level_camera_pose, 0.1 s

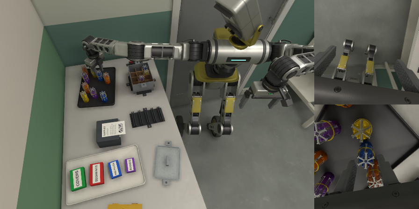R -348 853 854, 0 100 -1, 50 0 86, 40. L 412 634 451, 0 100 0, -100 0 0, 110. Base. Camera 934, 1 81 58, 100 -1 0
R413713463500600499550500586040 L603659363500600500400500500110 B500500500

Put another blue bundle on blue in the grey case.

R413714463
